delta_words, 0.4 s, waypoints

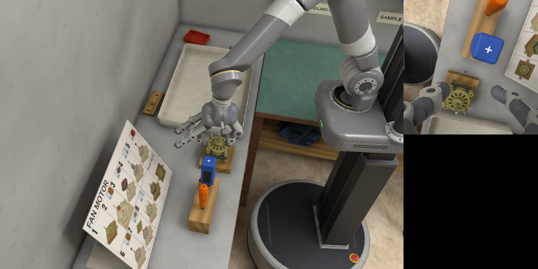R 78 1002 885, -4 100 -1, -100 -4 -5, 60, tips 0 -43 176, 30 125 157, 0 41 178, -30 124 157. Camera 1255, 2 74 67, 100 -3 0

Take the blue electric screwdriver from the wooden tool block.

R left 18 up 21 near 54 tipnear 4 cw 12 open 1t500500500i500500500m500500500r500500500
